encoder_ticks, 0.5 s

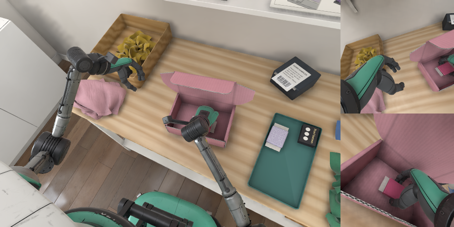R joints 31 24 -41 106 8 -80 44, 518 -85 18, 1 0 -100, 100 0 1, 49, tips 15 13 124, 24 77 125, 7 77 125, -10 43 56, -22 42 51. L joints 43 28 -15 107 44 -97 36, 541 163 188, -16 -34 -93, -99 1 17, 40, tips 15 -20 124, 23 -74 125, 6 -74 125, -10 -40 66, -22 -39 60. Torso joints 231. Base. Camera 214 -214 776, 36 32 -88, 34 -92 -19
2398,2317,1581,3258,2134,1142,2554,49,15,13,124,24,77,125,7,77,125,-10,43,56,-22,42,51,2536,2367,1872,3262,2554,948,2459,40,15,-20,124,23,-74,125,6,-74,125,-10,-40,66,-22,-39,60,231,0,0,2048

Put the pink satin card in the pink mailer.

2397,2318,1582,3259,2134,1143,2554,58,14,7,125,24,83,125,7,84,126,-10,42,56,-21,41,51,2536,2367,1872,3262,2554,948,2459,39,15,-20,124,23,-74,125,6,-74,125,-10,-40,67,-21,-39,60,231,0,0,2048
